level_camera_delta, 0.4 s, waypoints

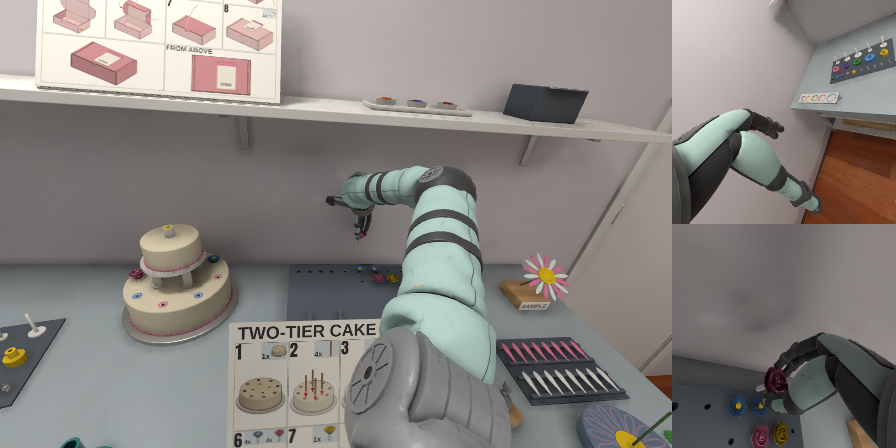R 111 436 750, 0 100 1, 46 -1 89, 30, tips 13 16 104, 20 59 105, 5 59 105. L -487 109 -273, 0 100 0, 91 0 -41, 81, tips 13 10 103, 18 -89 104, 3 -90 105. Base. Head -66 27. Camera 615, 4 48 88, 100 -8 0

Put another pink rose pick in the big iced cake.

R352499489500472501485t500503500i500499500m500499500 L500500500500500500500 B500500500 E501500
